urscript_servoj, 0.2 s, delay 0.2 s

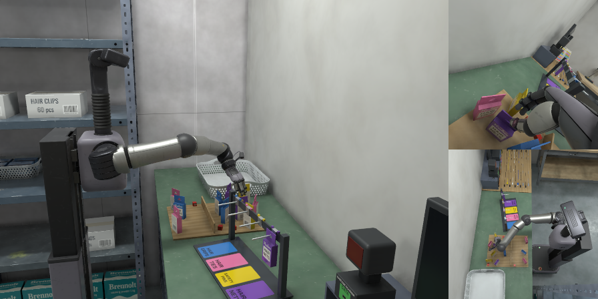R joints 101 -4 59 57 -97 -91 144, 604 7 135, 24 4 -97, 16 -99 0, 15, tips 12 26 105, 19 53 106, 5 53 106, -9 34 55. Torso joints 823. Base. Camera 205 -1436 721, 21 94 -26, 98 -21 1
servoj([1.7672, -0.0667, 1.0374, 0.9968, -1.6906, -1.5858, 2.5218])
rq_move(209)
set_thumb([0.012, 0.026, 0.105])
set_index([0.019, 0.053, 0.106])
set_middle([0.005, 0.053, 0.106])
set_ring([-0.009, 0.034, 0.055])
set_torso([0.823])
set_base([0.000, 0.000, 0.0000])

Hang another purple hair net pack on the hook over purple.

servoj([1.7484, -0.0702, 1.0256, 0.9925, -1.6977, -1.5681, 2.5284])
set_base([0.000, 0.000, 0.0001])
